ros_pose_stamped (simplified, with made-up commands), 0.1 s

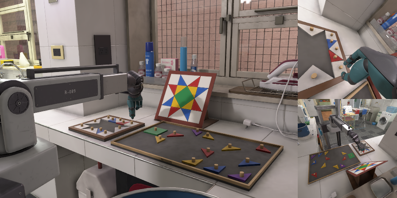R 758 10 934, 0 0 -100, 86 51 0, 22, tips 15 29 122, 23 66 123, 6 66 123, -9 32 79, -18 32 70. Base. Camera -388 -659 1307, 87 44 -21, 44 -90 -3
pose: {position: {x: 0.7576, y: 0.0100, z: 0.9336}, orientation: {x: 0.495, y: 0.869, z: 0.000, w: 0.002}}
gripper: {position: 0.0216}
thumb: {thumb_x: 0.0146, thumb_y: 0.0294, thumb_z: 0.1223}
index: {index_x: 0.0233, index_y: 0.0657, index_z: 0.1233}
middle: {middle_x: 0.0062, middle_y: 0.0662, middle_z: 0.1230}
ring: {ring_x: -0.0088, ring_y: 0.0315, ring_z: 0.0785}
little: {little_x: -0.0183, little_y: 0.0322, little_z: 0.0704}
base: {forward: 0.0000, left: 0.0000, turn_left: 0.000}

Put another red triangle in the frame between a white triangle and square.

pose: {position: {x: 0.7490, y: -0.0389, z: 0.9337}, orientation: {x: 0.540, y: 0.842, z: 0.000, w: 0.002}}
thumb: {thumb_x: 0.0148, thumb_y: 0.0293, thumb_z: 0.1222}
index: {index_x: 0.0233, index_y: 0.0659, index_z: 0.1232}
middle: {middle_x: 0.0062, middle_y: 0.0663, middle_z: 0.1230}
ring: {ring_x: -0.0091, ring_y: 0.0316, ring_z: 0.0778}
little: {little_x: -0.0174, little_y: 0.0328, little_z: 0.0705}
